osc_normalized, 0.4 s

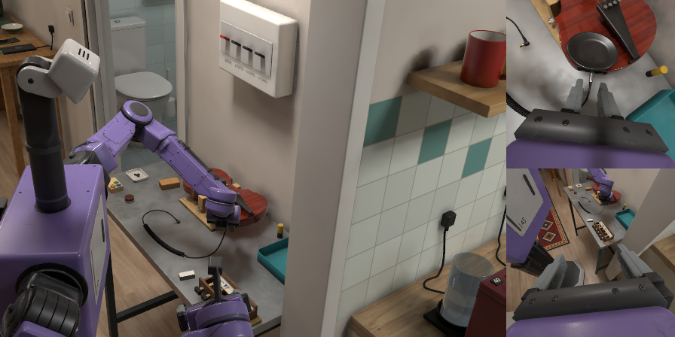R 354 -195 369, -6 84 -54, 97 17 16, 94. L 434 470 78, 12 56 -82, 98 -21 0, 29. Base. Camera 311 -1012 1123, 12 86 -49, 99 -11 5

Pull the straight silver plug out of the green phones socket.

[0.000, 0.000, 0.000, 0.000, 0.000, 0.000, -1.00, 0.014, 0.063, -0.073, 0.000, 0.000, 0.000, 0.38, 0.000, 0.000, 0.000]
